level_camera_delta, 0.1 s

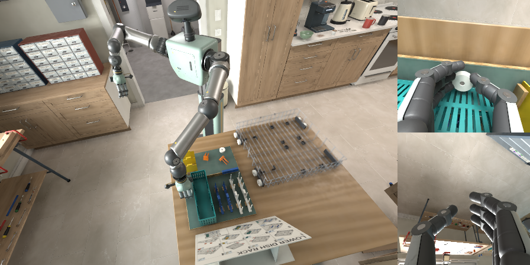R -620 712 1040, -17 96 -22, 66 -5 -75, 20, tips 0 -20 145, 23 18 147, 0 18 147, -23 19 147. L -164 968 412, 2 100 -5, -20 6 98, 23, tips 0 19 143, 23 -8 142, 0 -21 146, -23 -23 147. Base. Camera 1014, -7 75 66, 100 10 0

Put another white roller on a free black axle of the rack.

R500500500500500500499t500500499i500500500m500500500r500500500 L500457501500500500486t500495499i500493503m500506499r500509498 B500500500
